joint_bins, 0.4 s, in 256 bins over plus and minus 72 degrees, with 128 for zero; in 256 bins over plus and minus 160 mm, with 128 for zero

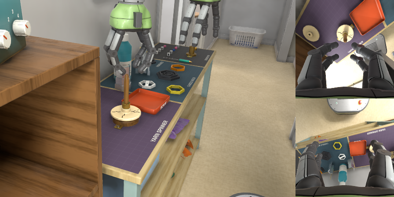R joints -27 -30 63 74 127 138 64, 386 -45 216, 0 0 -100, 0 100 0, 126, tips 18 -74 147, 18 74 147, -18 74 147, -18 -74 147. L joints -3 -17 54 62 137 123 -161, 469 177 163, 0 0 -100, -52 -85 0, 32, tips 18 24 146, 18 -24 147, -18 -24 147, -18 24 147. Torso joints 716. Camera 83 694 386, 48 -76 -43, -83 -55 5

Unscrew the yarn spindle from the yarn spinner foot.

128 128 128 128 128 128 128 255 128 128 128 128 128 128 128 128 128 128 128 128 128 135 111 123 141 106 140 64 128 128 128 128 128 128 128 128 128 128 128 128 128
